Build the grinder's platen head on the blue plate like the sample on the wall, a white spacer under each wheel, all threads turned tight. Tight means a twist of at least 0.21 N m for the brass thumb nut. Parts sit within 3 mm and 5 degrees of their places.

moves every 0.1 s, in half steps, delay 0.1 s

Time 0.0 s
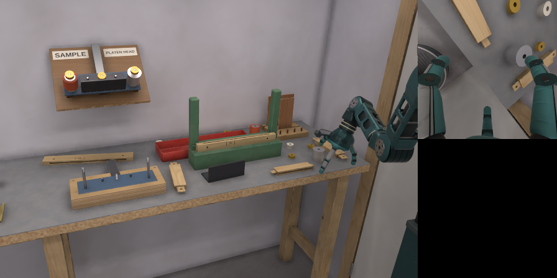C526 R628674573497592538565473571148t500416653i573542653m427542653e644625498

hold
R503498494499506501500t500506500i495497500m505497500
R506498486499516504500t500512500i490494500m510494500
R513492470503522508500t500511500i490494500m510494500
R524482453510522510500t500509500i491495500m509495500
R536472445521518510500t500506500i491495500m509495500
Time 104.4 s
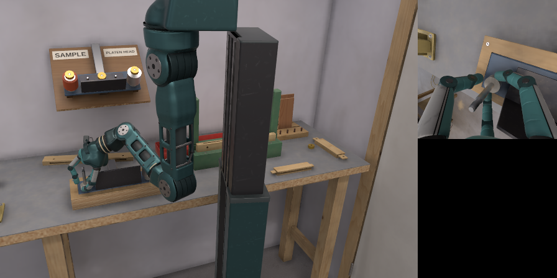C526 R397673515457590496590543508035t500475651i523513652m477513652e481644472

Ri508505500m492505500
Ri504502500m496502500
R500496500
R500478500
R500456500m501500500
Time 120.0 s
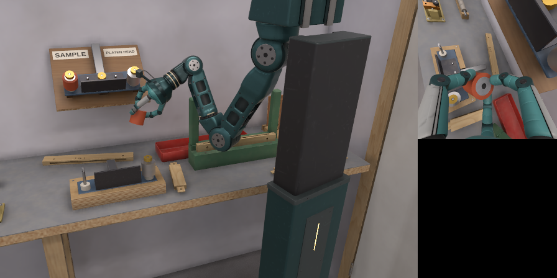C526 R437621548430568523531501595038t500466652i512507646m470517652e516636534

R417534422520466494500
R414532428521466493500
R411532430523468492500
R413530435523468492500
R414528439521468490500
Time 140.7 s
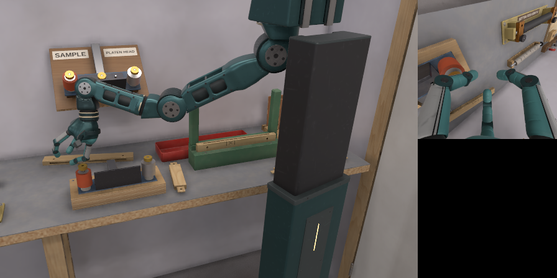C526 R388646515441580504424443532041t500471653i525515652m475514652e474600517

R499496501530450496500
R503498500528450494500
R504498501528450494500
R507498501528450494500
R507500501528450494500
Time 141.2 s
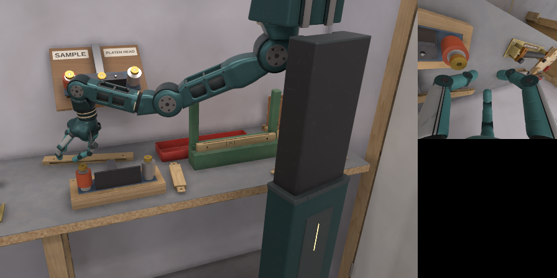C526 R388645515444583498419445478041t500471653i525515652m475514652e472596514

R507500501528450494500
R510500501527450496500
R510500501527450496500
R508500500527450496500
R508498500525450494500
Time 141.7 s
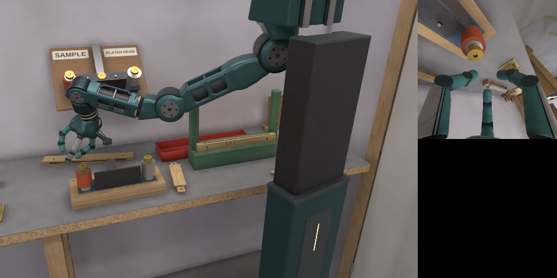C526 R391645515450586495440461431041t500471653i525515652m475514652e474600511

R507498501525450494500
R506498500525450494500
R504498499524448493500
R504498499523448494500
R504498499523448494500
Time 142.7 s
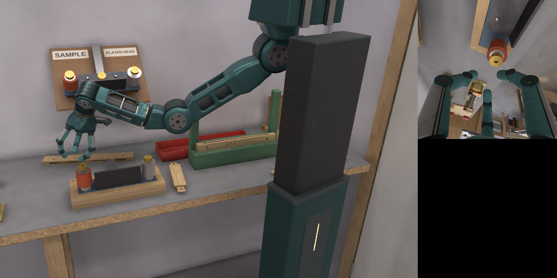C526 R394645515470595493529502404041t500471653i525515652m475514652e479608509

R506502500516446490500
R508504500514446489500
R510506501516448487500
R510508501514448486500
R508508500511446486500
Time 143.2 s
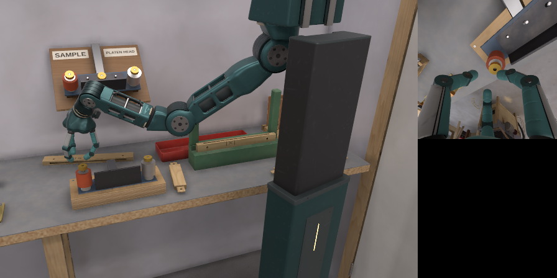C526 R396646515485599495572508431041t500471653i525515652m475514652e481610511

R507508501510448487500
R508510503507454487500
R508508503507460487500
R507506501504470490500
R506506500501478493500
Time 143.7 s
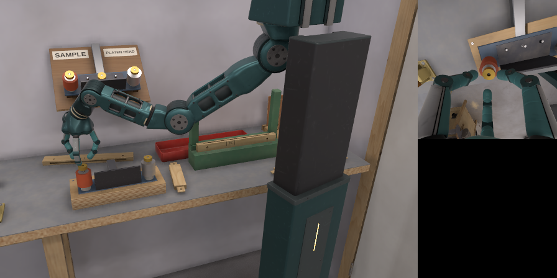C526 R399648516498600499594502466041t500471653i525515652m475514652e480610513

R503506500500488497500
R500506500
R500506500500500500500
hold
hold
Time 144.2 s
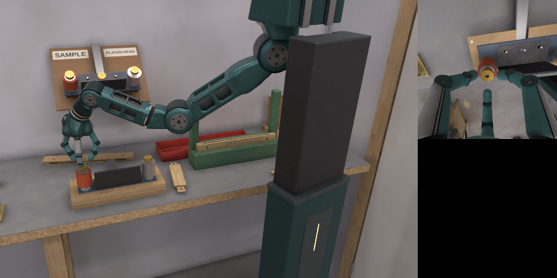C526 R399650515499600499596500471041t500471653i525515652m475514652e480610514

hold
R501508501
R501520501
R500524503
R499522501t500503500i498499500m502499500
R500518500t500504499i497498499m503498499
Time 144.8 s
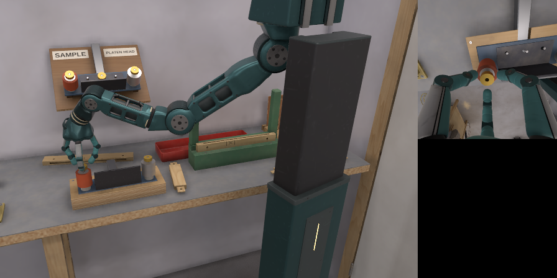C526 R399654516500600499596500471041t500471653i525514652m475514652e481611514

R501514499t500510497i489493496m511493496
R501508499t500502500i497498500m502499500
R500504500t500506498i493496497m508496497
Rt500510496i489494495m512493494
R504502504m512493495
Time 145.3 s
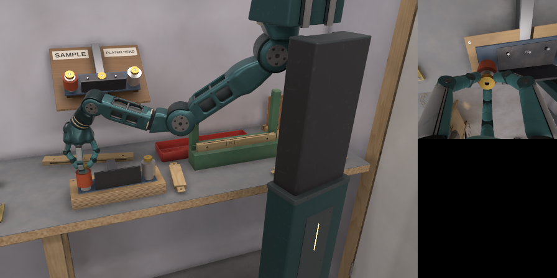C526 R399657516500600499596500471024t500479651i517510650m482510650e481611514

R520500520t500508497i492495497m509495496
R530500533t500505499i496498499m506497498
R497502525t500506498i501500501m505497498
R455502508t500506498m505497498
R452496483t500499500i505503502m505497498
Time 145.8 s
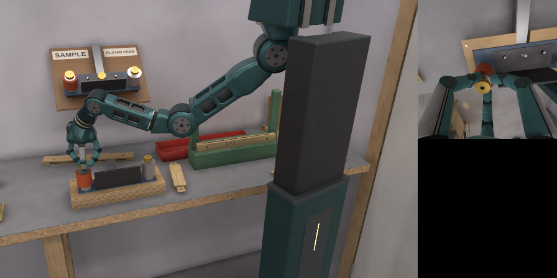C526 R398657518500600499596500471026t500482650i515508650m475514653e479609515

R500498452t500494502i507504503m503498499
R541504459i504502502m503498500
R545504500m499500501
R524498521i498499499
Ri498499499
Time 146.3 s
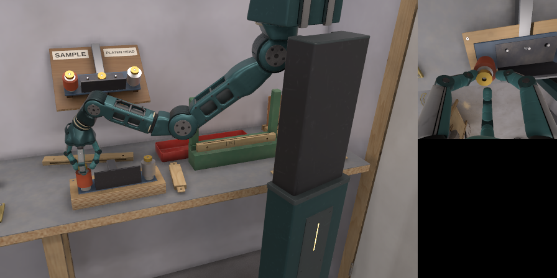C526 R402656515498600499596501471037t500469654i523513653m479512652e484614514

Rt500508498
Rt500510497
Rt500511497
Rt500511497
R504498499500500500500t500511496
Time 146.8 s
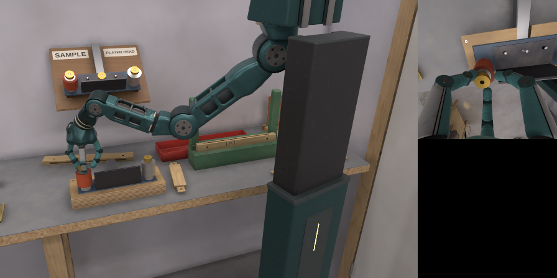C526 R401657515499600499596501471035t500471654i521512652m479512652e484614514

Rt500512496
Rt500513496
hold
Rt500513496
R511498503t500513495
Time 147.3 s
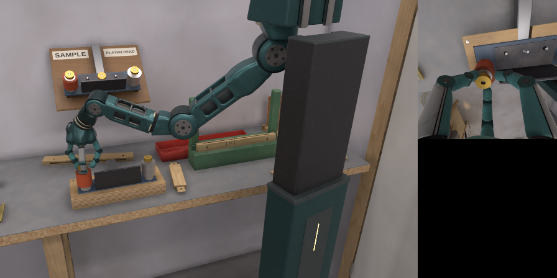C526 R401657515498600499596502471034t500473653i521512652m479512652e484614514

R521498518500500497500t500513495
R523500531501500496500
R486500514t500513495
R442500490
R451498464t500501499
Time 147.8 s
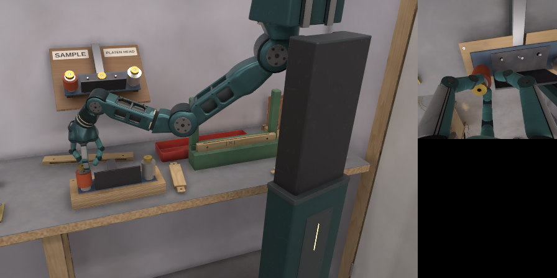C526 R399657519501600500596499471031t500486649i521512652m472516654e479609515

R503500438t500498501m507496498
R545506466t500492503
R551500531t500492504
R521498564t500495502
R476504541
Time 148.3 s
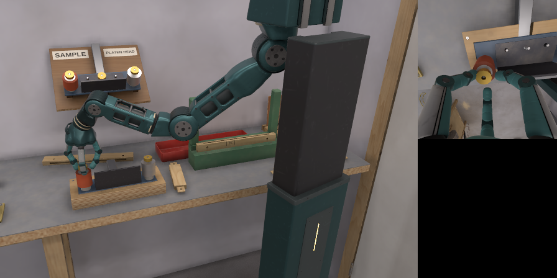C526 R402657517499600500596501472036t500471654i522513652m479512652e484615515

R441500497t500505498
R472498460m502499499
R529502441m506497498
R552504487500500500500
R542498554i495497499m501500500
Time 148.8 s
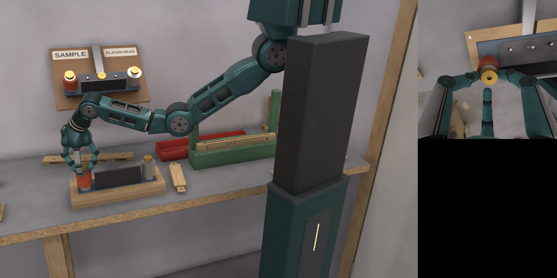C526 R401657512500600500596500472035t500473653i523513653m479512652e483614512

R498498561i498499500
R453502521t500510497
R446500480t500504499
R496500448t500501500
R544502454t500499501m505497499
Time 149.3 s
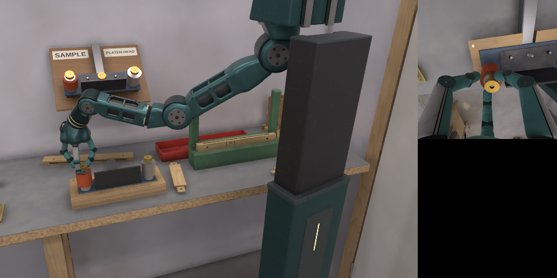C526 R397657514501600500596499471036t500476652i525515654m478513653e479608513

R554500514m502499499
R527498564
R480504551t500507498
R441502505t500509497
R462496464t500503499m501499500
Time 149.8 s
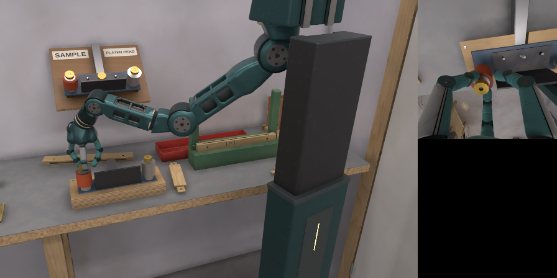C526 R398657518501600499596499472036t500476653i521512653m473515654e479608515

R520500438t500500499m506496499
R551504475t500499500
R546498544i495497498
R507498564t500501500
R463504534t500510498
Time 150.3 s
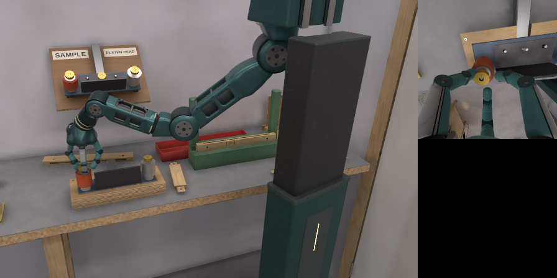C526 R402657518500600500596500472035t500471653i521512652m479512653e484614515

R442500490m499500500
R485498453t500501499
R536502445t500499500m506496498
R554502500m502499499
R534498560
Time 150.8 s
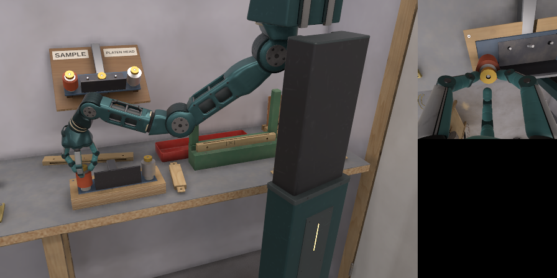C526 R401657512499600499596500472036t500471654i522513653m479512653e483614512

R490502558
R446502514t500509497
R453498473t500503499
R509500441m506496498
R548504463
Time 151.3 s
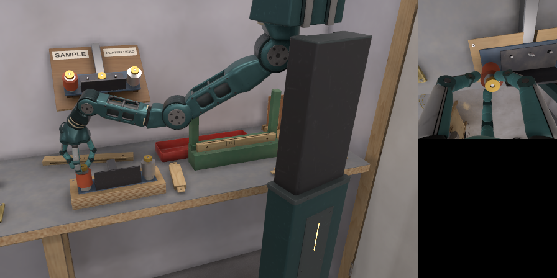C526 R398657513501600500596499471036t500476652i526515654m478513653e480609512

R551500531m501499500
R518498564
R472504542
R438500497t500507498
R469498469t500502499
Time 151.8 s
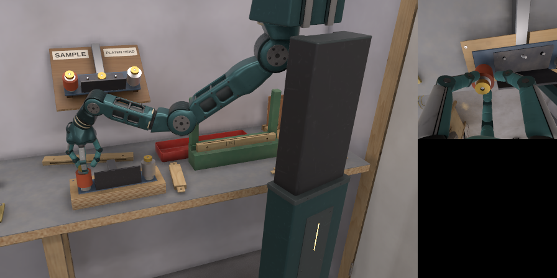C526 R397657518501600499596499472036t500476652i521512652m473515654e478607515

R523500455t500500501m507496498
R534502478t500499501m503498499
R516498510
R503498523m499500500
Rt500502499
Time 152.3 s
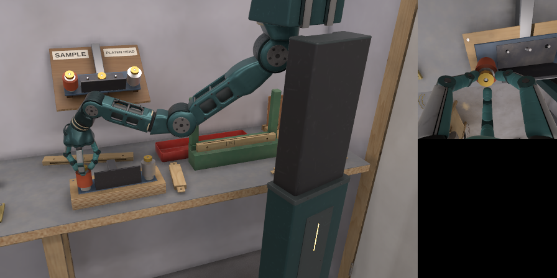C526 R400657515500600500596500471033t500474653i521512652m479512652e482612513

hold
hold
Rt500502499
hold
hold
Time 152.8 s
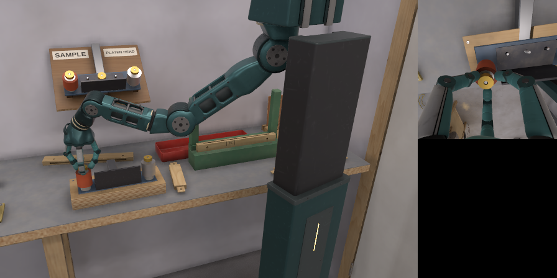C526 R400657515500600500596500471033t500474653i521512652m479512652e481612514

R503498500
R503498500t500503499
hold
hold
R523498520
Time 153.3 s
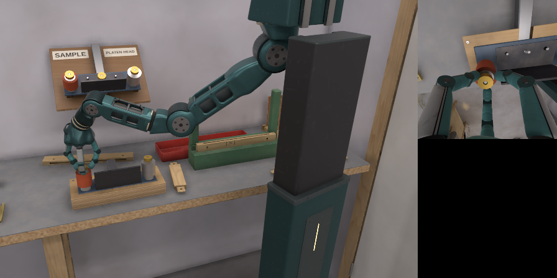C526 R400657515500600500596500471033t500474653i521512652m479512652e482612514

R532500533t500504498
R496502518
R445500493t500505498
R448498470t500499501
R503498446m506497498
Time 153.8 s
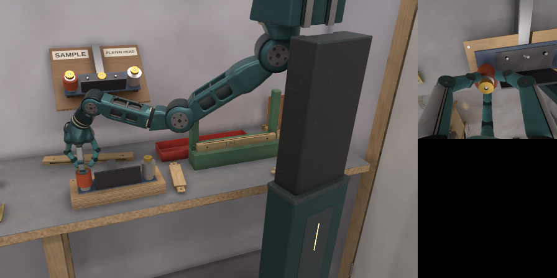C526 R396657516501600500596499472033t500478651i521512652m476514653e478607514

R547502462t500498501m504498499
R552500524m501499500
R521498561
R476502541
R439500498t500508498
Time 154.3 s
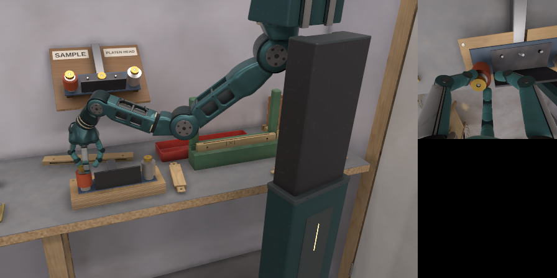C526 R401657519501600500596499472035t500474653i521512652m477513653e482612515

R469498463t500502499
R527500439t500500501m506496498
R552502482t500499501
R544496550m501500500
R503500562t500502499
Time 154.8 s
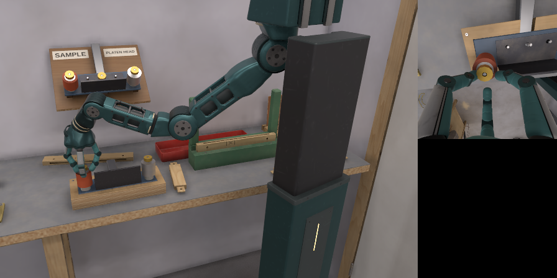C526 R402657515499600500596501472038t500466655i521512652m479512652e484615514

R459504530t500511496
R443498486t500506497
R490498450t500501499
R541502448t500499501m506497498
R552502507m502499499
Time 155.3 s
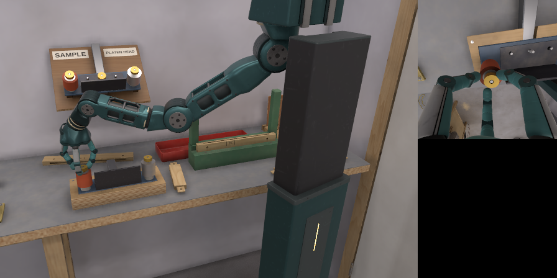C526 R400657511500600500596500472034t500476652i523514653m478512653e482612512

R529498564
R486502557t500506498
R443502511t500510497
R459498467t500503499
R512498438
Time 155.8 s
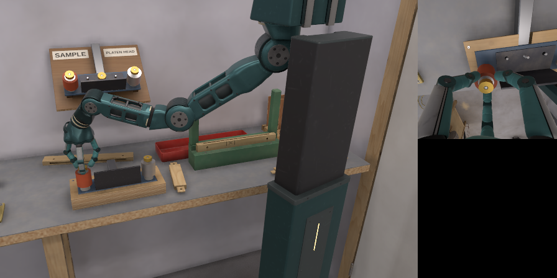C526 R397657516500600499596500472034t500477652i521512652m476514653e478607514

R548504469t500499500
R547498541
R512498567
R470504552
R448502515t500509498
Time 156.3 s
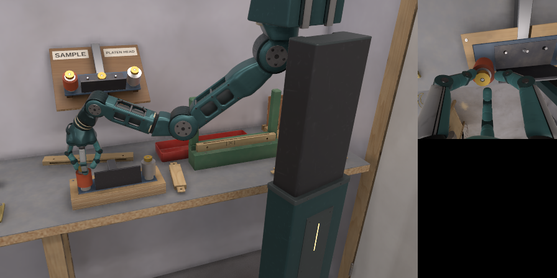C526 R400658517501600500596499472034t500473653i521512652m478513653e481612515

R485496467t500503499
R536500442
R552502487t500499500
R537498551
R494502559
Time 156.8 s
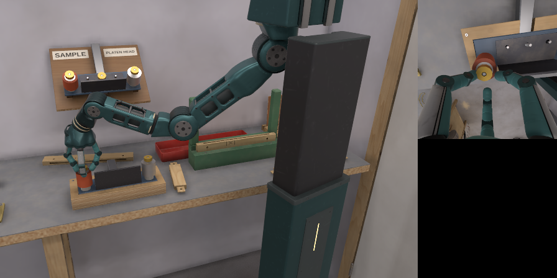C526 R402657512498600499596501473038t500467654i521512652m479512652e484615514

R455504542t500509498
R455498494t500508498
R503496463t500502500
R534502461
R523502492t500499501
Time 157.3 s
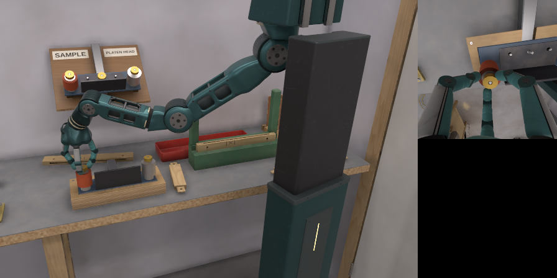C526 R400657513500600500596500471034t500475653i523513653m479512652e482612512

R504498518
R501500521t500502499
R501500510
R500500503
Rt500503499
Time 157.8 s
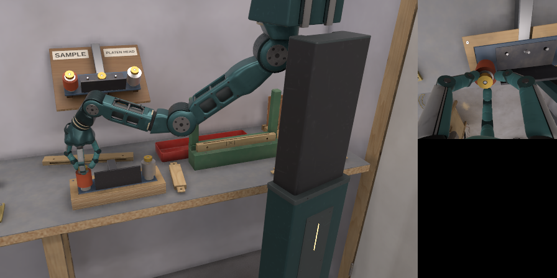C526 R400657516500600500596500471033t500474653i521512652m479512652e482612514

Rt500501499i496498500m504498500
Rt500501500i491495500m509495500
Rt500507497i493496497m507496497
Rt500517493i484491490m516491490
Rt500527487i475486481m526485480
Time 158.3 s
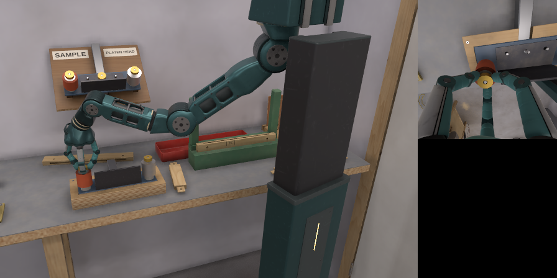C526 R400657516500600500596500471023t500476652i515509651m484509651e482612514

Rt500529484i472484478m528484477
R503496500500508500500i473484479m527484479
R503496500500522500500
R501496501500532500500t500528485i474485480
R501496501500536500500
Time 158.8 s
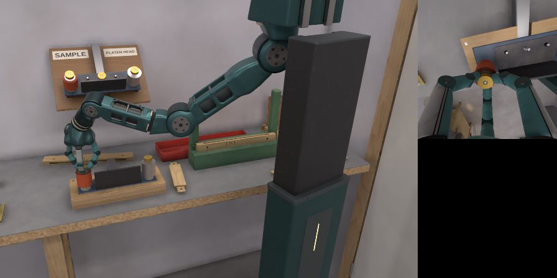C526 R400658515500600500591500459021t500477652i514508650m485508650e481611512

R501496501500532500500
R501498501500498500500
hold
hold
hold
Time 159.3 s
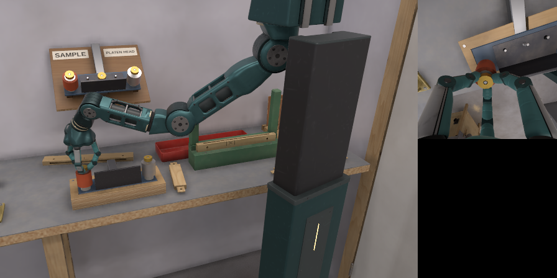C526 R400658515500600500589500455021t500477652i515509650m486508650e481611512

hold
R499498504500514500500
R497498506500524500500
R497498506500528500500
R497498506500530500500
R500498506500530497500i470483478m526485480
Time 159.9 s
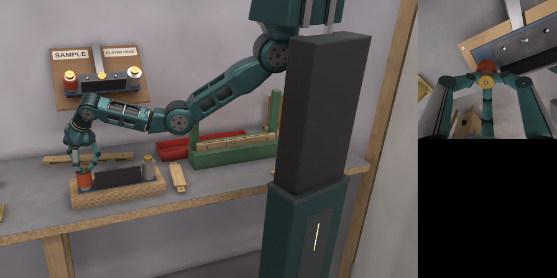C526 R399658515499600500582500442022t500479651i517510651m486508650e479608511

R503498506501528499500i470482479m526485481
R504498504500520500500
R504498501t500518490i476486485m522488486
R501496501t500506498i493496497m509495496
Rt500499500i502501500m502499499
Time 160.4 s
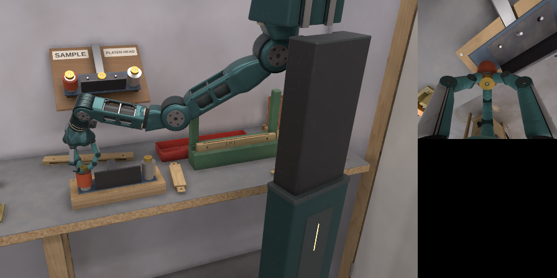C526 R399658516500600499572500430022t500480651i516509650m483510651e477606510

Rt500498500i503502500m501499499
R503496500t500498500m501499499
Rt500498500i503501500m500500499
Rt500498500
R500500500
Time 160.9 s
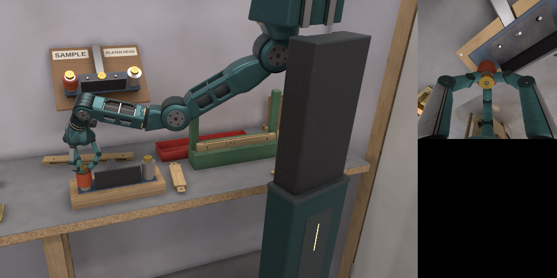C526 R399657516500600500571500430029t500477651i520512651m481511651e477606510

hold
R501490501
R507472504501502501500m501499499
R520460514503506506500t500499500i501501500m500500499
R535460524503512508500t500498501i502501501m497502501
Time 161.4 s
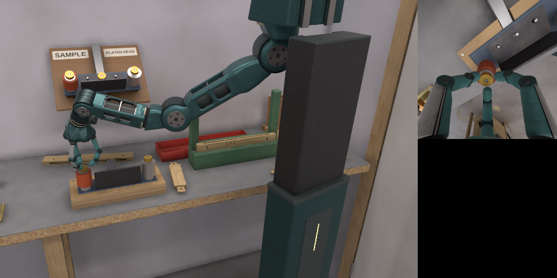C526 R401652517498600501570502429030t500475651i521512651m482511650e479608510

R552460536504516513500t500497501i503502501m495503502
R563456544504520516500t500497501m495503502
R571454551506524517500m496502501
R573452557507528518500t500498500i502501501
R578450561506530520500
